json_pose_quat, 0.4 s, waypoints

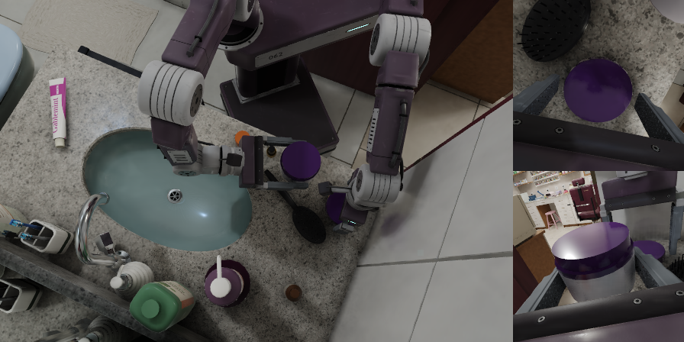R 401 -144 82, 34 92 -21, 94 -35 0, 89. L 523 -70 23, 0 0 -100, -77 64 0, 110. Camera 594 -332 1005, -23 9 -97, 35 94 0
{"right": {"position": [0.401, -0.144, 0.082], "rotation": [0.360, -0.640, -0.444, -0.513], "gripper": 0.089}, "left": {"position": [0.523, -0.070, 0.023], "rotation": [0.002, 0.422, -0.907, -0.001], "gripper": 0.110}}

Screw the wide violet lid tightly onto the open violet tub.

{"right": {"rotation": [0.360, -0.640, -0.444, -0.514], "gripper": 0.080}, "left": {"position": [0.523, -0.070, 0.016], "rotation": [-0.001, 0.422, -0.907, 0.000], "gripper": 0.086}}
